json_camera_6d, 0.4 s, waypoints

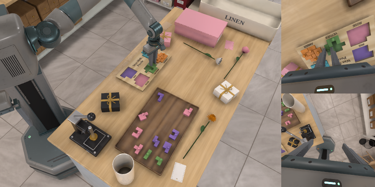R -452 126 815, 0 57 82, -89 37 -26, 128. L 75 -195 1487, 0 57 82, -75 55 -38, 20. Base. Camera 1142, 0 -57 -82
{"right": {"position": [-0.452, 0.126, 0.815], "rotation": [0.447, 0.734, -0.511, -0.894, 0.367, -0.256], "gripper": 0.128}, "left": {"position": [0.075, -0.195, 1.487], "rotation": [0.666, 0.613, -0.426, -0.746, 0.548, -0.379], "gripper": 0.020}, "base": [0.000, 0.000, 0.000]}

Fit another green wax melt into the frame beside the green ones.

{"right": {"position": [-0.452, 0.126, 0.815], "rotation": [0.448, 0.733, -0.512, -0.894, 0.368, -0.255], "gripper": 0.128}, "left": {"position": [0.077, -0.197, 1.436], "rotation": [0.659, 0.618, -0.429, -0.752, 0.542, -0.375], "gripper": 0.024}, "base": [0.000, 0.000, 0.000]}
